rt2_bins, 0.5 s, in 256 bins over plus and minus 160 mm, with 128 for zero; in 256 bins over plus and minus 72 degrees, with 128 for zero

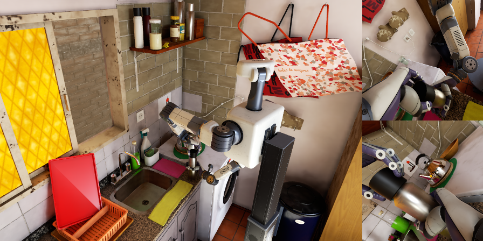R 515 -37 85, 82 56 5, 56 -83 0, 14, tips 15 22 121, 20 56 122, 7 47 123, -12 53 120, -27 73 109. L 476 -56 194, 1 -1 -100, 33 94 0, 45, tips 15 -15 124, 21 -75 125, 4 -76 125, -13 -67 121, -28 -83 110. Base. Camera -470 1045 1211, 62 -64 -46, -71 -70 1

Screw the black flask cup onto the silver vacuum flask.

0 128 128 128 128 128 128 254 128 128 128 128 128 128 128 128 128 128 128 128 128 128 128 130 131 127 129 129 38 173 128 128 128 128 128 128 128 128 128 128 128 128 128 128 128 128 128 128
